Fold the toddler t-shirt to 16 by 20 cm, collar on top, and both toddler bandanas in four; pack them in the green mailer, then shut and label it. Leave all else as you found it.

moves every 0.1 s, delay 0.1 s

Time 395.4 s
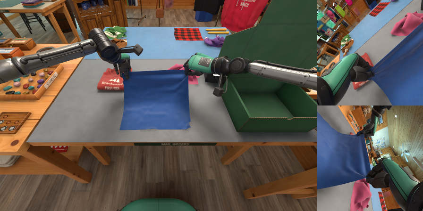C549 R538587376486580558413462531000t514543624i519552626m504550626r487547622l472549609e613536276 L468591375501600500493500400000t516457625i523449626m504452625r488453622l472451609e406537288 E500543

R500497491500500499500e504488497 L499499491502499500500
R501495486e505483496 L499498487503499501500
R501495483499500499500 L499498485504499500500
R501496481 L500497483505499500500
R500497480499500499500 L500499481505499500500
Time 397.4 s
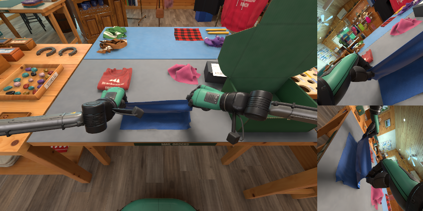C549 R538599336491583555408472527000t514543624i519552626m504550626r487547622l472549609e626537255 L468602338500593536500536407000t516457625i523449626m504452625r488453622l472451609e389547269 E500543

R500521491499498498500 L500519489504500500500e500507497
R500520493499498499500 L499518492504500500500
R500520495499498499500 L499517493503500500500
R500519496500498498500 L499517494502500500500
R500518497 L500516496502500500500
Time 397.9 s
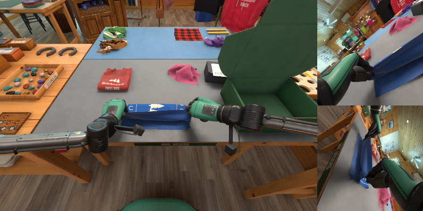C549 R538610333491584554406474524000t514543624i519552626m504550626r487547622l472549609e626541255 L468611334500591541500541409000t516457625i523449626m504452625r488453622l472451609e389551267 E500543

R500516498500499499500 L500514497503500500500
R500513498 L500513498
R500508499 L500508498
R501504499500500499500 L500503499
hold
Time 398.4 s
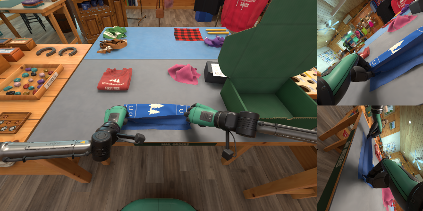C549 R538615332491584554406476523000t514543624i519552626m504550626r487547622l472549609e625544256 L468616333500590544500544410000t516457625i523449626m504452625r488453622l472451609e390554267 E500543

hold
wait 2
R500494505 L499495505
R500489510500501501500 L499490511499500500500
R500484515 L499486516497500500500
R500483518500501501500 L500485518496500500500
